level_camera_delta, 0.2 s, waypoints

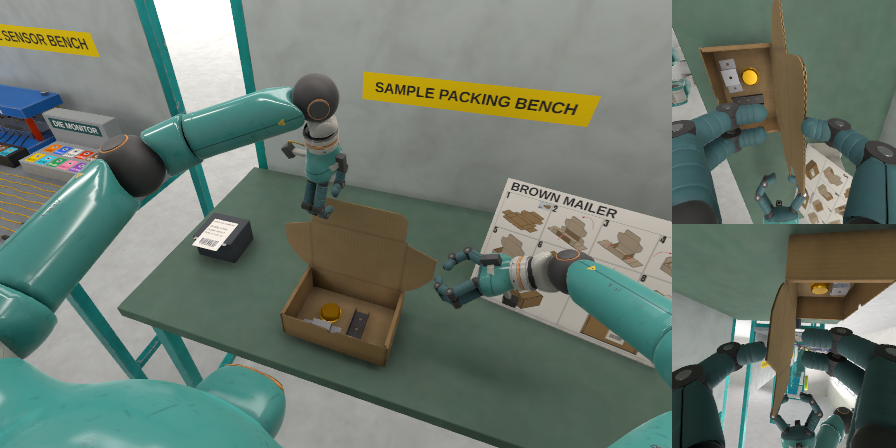R 208 573 502, -71 53 45, -47 13 -88, 30, tips 0 -24 130, 12 23 131, -12 23 130. L -17 449 587, 7 98 16, 46 -17 87, 29, tips 0 24 130, 12 -23 131, -12 -23 131. Base. Camera 752, -1 65 76, 100 1 0

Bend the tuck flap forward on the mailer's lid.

R501496514492507514499t500500500i500500500m500500500 L497496521500487499501t500500499i500500500m500500500 B500500500
